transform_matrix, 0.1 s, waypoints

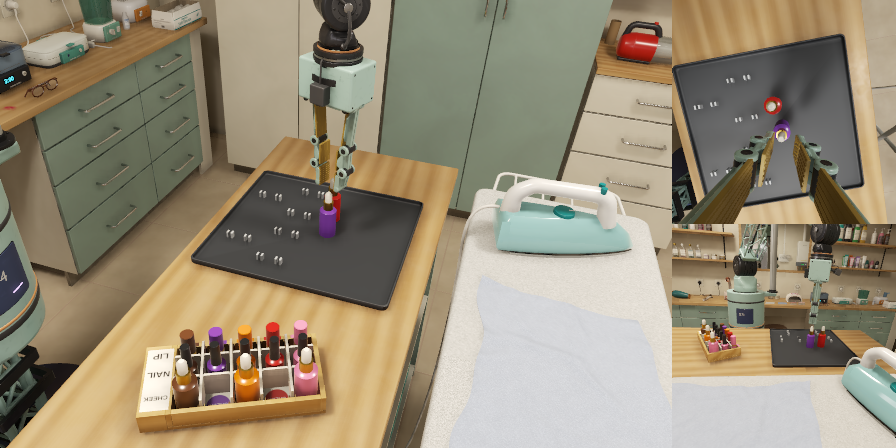R 675 365 154, 0 -1 -100, 95 -32 0, 32. Camera 956 -569 729, -22 78 -58, 95 30 4
matrix: 0.316 0.949 -0.004 0.675 0.949 -0.316 -0.014 0.365 -0.014 0.000 -1.000 0.154; gripper: 0.032

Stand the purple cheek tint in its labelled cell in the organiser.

matrix: 0.308 0.951 -0.004 0.674 0.951 -0.308 -0.002 0.364 -0.003 -0.003 -1.000 0.150
